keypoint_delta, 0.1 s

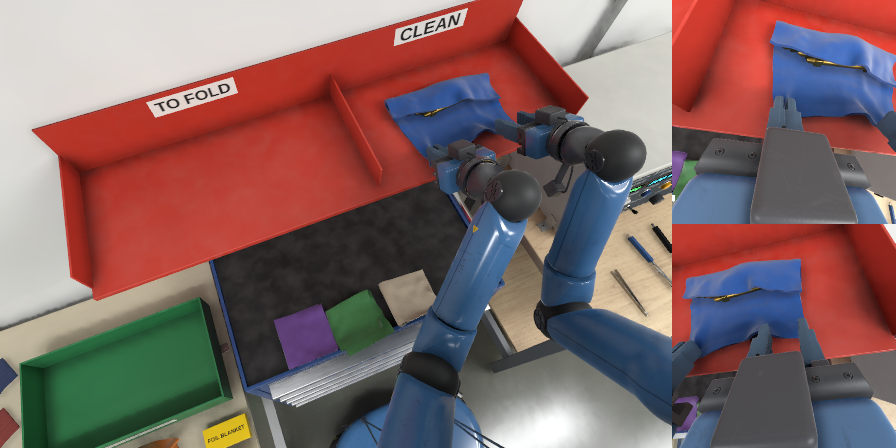R 328 619 518, -30 57 76, 93 0 37, 38. L 177 637 462, -30 58 76, 93 -1 37, 4. Base. Camera 991, -2 90 44, 100 2 0

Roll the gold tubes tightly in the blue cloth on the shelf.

R501504503 L500500500504500502496500498 B500500500
